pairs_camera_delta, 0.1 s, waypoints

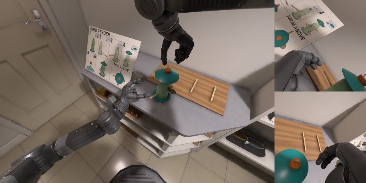R 132 -119 407, 1 66 75, 95 -24 20, 39, tips 15 20 124, 23 74 125, 7 74 125, -10 40 66, -22 39 60. L 27 -18 518, 91 -28 31, 42 68 -60, 85, tips 15 3 124, 24 -96 125, 6 -97 125, -10 -41 66, -21 -39 59. Base. Camera 506, 0 -66 -75

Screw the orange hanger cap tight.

R: position x=+0 y=+0 z=+1 rotation rx=-0.2 ry=+0.0 rz=+0.1 grip=+1 thumb thumb_x=+0 thumb_y=+0 thumb_z=+0 index index_x=+0 index_y=+1 index_z=+0 middle middle_x=+0 middle_y=+1 middle_z=+0 ring ring_x=+0 ring_y=+0 ring_z=-1 little little_x=+0 little_y=+0 little_z=+0 | L: position x=-3 y=+1 z=-1 rotation rx=-0.1 ry=+0.0 rz=+0.3 grip=+1 thumb thumb_x=+0 thumb_y=+0 thumb_z=+0 index index_x=+0 index_y=+0 index_z=+0 middle middle_x=+0 middle_y=+0 middle_z=+0 little little_x=+0 little_y=+0 little_z=+0 | base forward=+0 left=+0 turn_left=+0.0
